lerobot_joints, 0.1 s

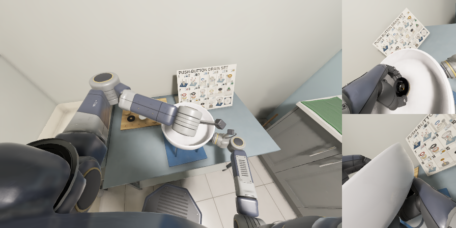R joints 58 10 -62 86 92 -74 -3, 404 5 138, -42 90 -14, 91 42 0, 13, tips 16 28 124, 16 67 125, 7 46 63, -10 43 56, -22 42 51. L joints 15 85 -90 117 49 -102 103, 399 10 211, 1 0 -100, -100 -9 -1, 48, tips 15 -18 124, 24 -81 125, 6 -81 124, -10 -40 63, -21 -39 57. Torso joints 629. Base. Head 13 52. Camera 107 16 664, 60 14 -79, 23 -97 0
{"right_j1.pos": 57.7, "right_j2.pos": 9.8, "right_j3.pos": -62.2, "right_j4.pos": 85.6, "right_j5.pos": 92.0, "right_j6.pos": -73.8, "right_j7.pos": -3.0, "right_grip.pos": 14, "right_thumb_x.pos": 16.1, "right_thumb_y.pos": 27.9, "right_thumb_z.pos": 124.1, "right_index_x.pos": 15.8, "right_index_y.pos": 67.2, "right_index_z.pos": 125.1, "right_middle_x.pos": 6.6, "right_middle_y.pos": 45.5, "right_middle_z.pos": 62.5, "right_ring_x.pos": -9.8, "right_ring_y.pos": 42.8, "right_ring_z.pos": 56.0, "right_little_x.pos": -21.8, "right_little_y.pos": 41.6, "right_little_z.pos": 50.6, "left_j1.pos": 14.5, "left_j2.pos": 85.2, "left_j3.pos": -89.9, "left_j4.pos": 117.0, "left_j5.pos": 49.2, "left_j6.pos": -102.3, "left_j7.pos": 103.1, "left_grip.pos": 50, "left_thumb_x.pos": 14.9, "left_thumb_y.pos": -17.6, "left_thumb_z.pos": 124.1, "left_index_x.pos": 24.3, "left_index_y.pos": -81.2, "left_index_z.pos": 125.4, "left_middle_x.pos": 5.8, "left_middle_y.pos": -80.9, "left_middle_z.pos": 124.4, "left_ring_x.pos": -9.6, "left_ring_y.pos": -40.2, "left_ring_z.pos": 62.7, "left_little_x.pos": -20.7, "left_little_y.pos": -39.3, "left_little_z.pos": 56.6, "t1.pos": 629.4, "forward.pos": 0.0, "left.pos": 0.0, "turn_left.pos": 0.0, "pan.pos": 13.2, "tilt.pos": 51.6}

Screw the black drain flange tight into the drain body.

{"right_j1.pos": 57.8, "right_j2.pos": 9.8, "right_j3.pos": -62.2, "right_j4.pos": 85.6, "right_j5.pos": 91.9, "right_j6.pos": -73.8, "right_j7.pos": -2.9, "right_grip.pos": 0, "right_thumb_x.pos": 22.7, "right_thumb_y.pos": 64.8, "right_thumb_z.pos": 107.1, "right_index_x.pos": 20.7, "right_index_y.pos": 32.9, "right_index_z.pos": 110.0, "right_middle_x.pos": 6.6, "right_middle_y.pos": 44.8, "right_middle_z.pos": 63.4, "right_ring_x.pos": -10.0, "right_ring_y.pos": 42.6, "right_ring_z.pos": 55.9, "right_little_x.pos": -21.5, "right_little_y.pos": 41.6, "right_little_z.pos": 50.5, "left_j1.pos": 18.0, "left_j2.pos": 85.4, "left_j3.pos": -90.0, "left_j4.pos": 118.5, "left_j5.pos": 49.2, "left_j6.pos": -97.1, "left_j7.pos": 95.7, "left_grip.pos": 35, "left_thumb_x.pos": 16.9, "left_thumb_y.pos": -41.6, "left_thumb_z.pos": 119.1, "left_index_x.pos": 22.3, "left_index_y.pos": -66.2, "left_index_z.pos": 123.4, "left_middle_x.pos": 5.8, "left_middle_y.pos": -66.9, "left_middle_z.pos": 122.4, "left_ring_x.pos": -9.6, "left_ring_y.pos": -40.2, "left_ring_z.pos": 60.2, "left_little_x.pos": -20.9, "left_little_y.pos": -39.3, "left_little_z.pos": 55.0, "t1.pos": 629.6, "forward.pos": 0.0, "left.pos": 0.0, "turn_left.pos": 0.0, "pan.pos": 13.2, "tilt.pos": 51.6}
